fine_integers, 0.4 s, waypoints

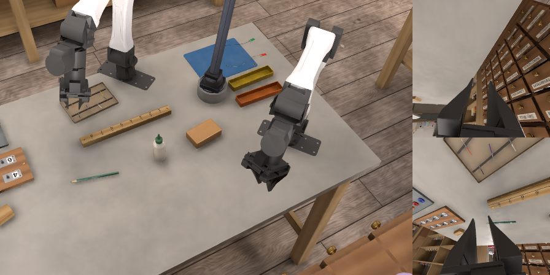R 336 -305 114, 40 7 -91, -56 81 -18, 28. L 345 304 131, 46 -7 -88, 39 91 13, 33. Camera 1038 384 1178, -57 -21 -79, -42 91 6
33608,-30536,11379,-8538,25875,-866,2829,34547,30431,13131,5655,25939,391,3299

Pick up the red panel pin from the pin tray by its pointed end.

23903,-36308,6784,-13169,24990,1830,1212,28276,17028,18510,8657,23165,-1050,1773
